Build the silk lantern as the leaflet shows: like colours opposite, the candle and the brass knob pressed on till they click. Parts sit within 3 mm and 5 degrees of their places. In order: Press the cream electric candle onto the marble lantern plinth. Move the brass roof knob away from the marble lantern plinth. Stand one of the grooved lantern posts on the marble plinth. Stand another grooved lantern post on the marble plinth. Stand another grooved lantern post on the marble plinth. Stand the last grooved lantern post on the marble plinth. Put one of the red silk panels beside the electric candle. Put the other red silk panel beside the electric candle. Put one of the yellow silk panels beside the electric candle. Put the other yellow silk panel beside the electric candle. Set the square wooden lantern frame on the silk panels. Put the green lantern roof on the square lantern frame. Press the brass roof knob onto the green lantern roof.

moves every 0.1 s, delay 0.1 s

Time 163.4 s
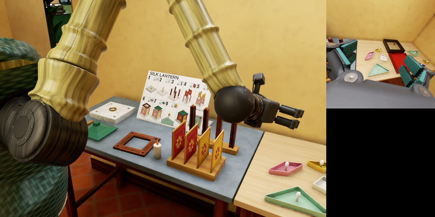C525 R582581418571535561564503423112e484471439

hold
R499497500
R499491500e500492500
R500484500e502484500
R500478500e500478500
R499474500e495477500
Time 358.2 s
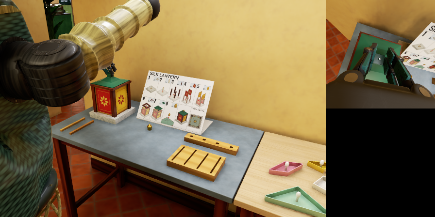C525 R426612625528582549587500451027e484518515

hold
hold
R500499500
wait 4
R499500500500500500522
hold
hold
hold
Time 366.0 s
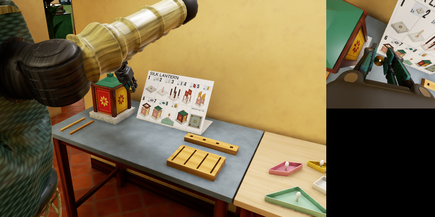C525 R457626601522582553592500462025e518518497

R470462522500496500500e481487509
R469463523501496500500
R471467523501496500500
R472469523500496500500
R475478519
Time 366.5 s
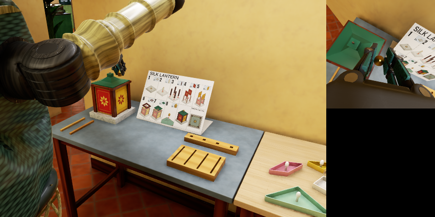C525 R441607613518582555595500469025e506510502

R479486516501498500500
R480494516501498500500
R479498516500497500500
R481501514500497500500
R485502511501498500500
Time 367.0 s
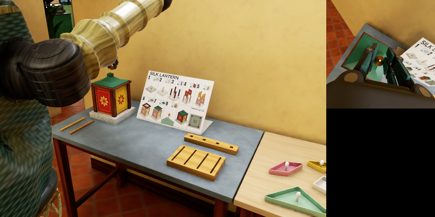C525 R429602623516582555596499473025e495509508

R490504507
R494505505500499500500
R497504503
hold
hold
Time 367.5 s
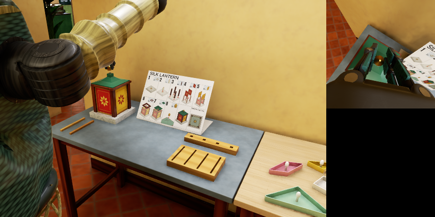C525 R425604626515582556597499475025e491512511

hold
R500499499
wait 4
R500500500
R500502500
R500503500
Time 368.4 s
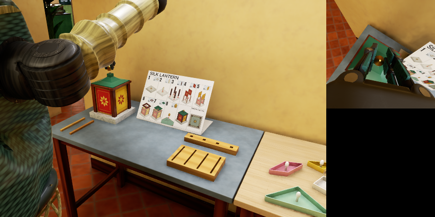C525 R425604626515582556597499475025e491512511

R501504500
R501504500
R500504500
R500504500
R500504500
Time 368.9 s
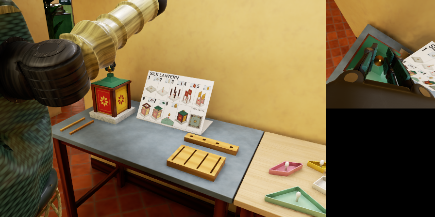C525 R426606626515582556597499475025e491513511

R499504500
R499503499
R500504499
R500504500
R500499500
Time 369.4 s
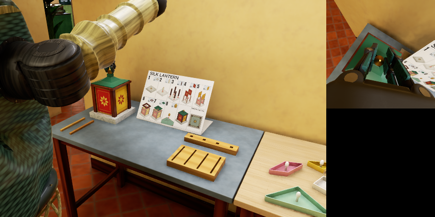C525 R426608626515582556597499475025e491514512

hold
hold
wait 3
R499503500
R499505500
R500508499
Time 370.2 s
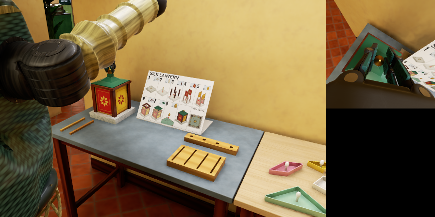C525 R426608627515582556597499475025e491514512

R500510500
R500512500
R499512500
hold
hold
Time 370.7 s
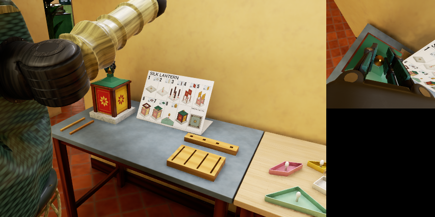C525 R426609626515581556597500475026e490515512

R500506500
R500502500
R500499501
R499496500
R499495500
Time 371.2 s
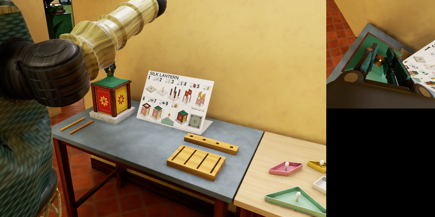C525 R426609626515582556597500475025e491515512

hold
hold
hold
R500501499
R500502499500500500524
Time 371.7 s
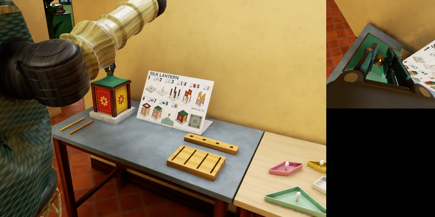C525 R425608627515582556597499475025e490514512

hold
hold
hold
R500499500
R500492500
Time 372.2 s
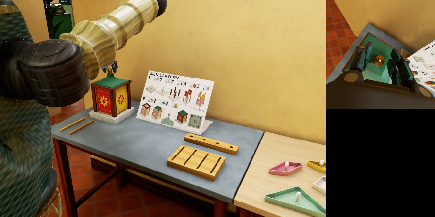C525 R426609626515582556597499475049e491515512

R499482500
R499473497
R498468493500500500505
R495464483
R493462473500500500505
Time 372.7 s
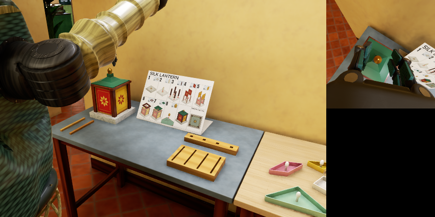C525 R425596624515582556597500475054e492509509

R492466470
R493474472
R495484481
R497491488
R498495493
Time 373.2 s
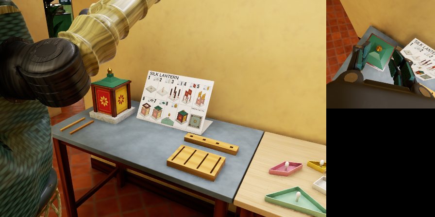C525 R421582611515581556597500475059e497496502

R498497496
hold
hold
hold
hold
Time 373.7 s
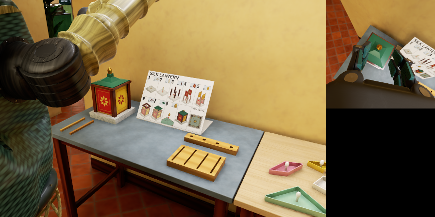C525 R421581610515582556597500475059e497495501

hold
hold
hold
hold
hold
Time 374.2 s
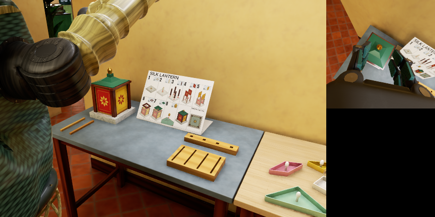C525 R421581610515582556597500475059e497495501

hold
hold
hold
hold
hold
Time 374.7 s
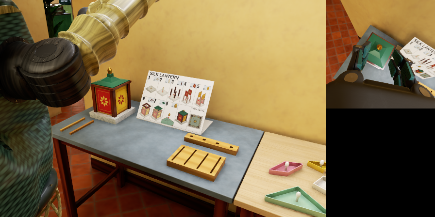C525 R421581610515582556597500475059e497495501

done
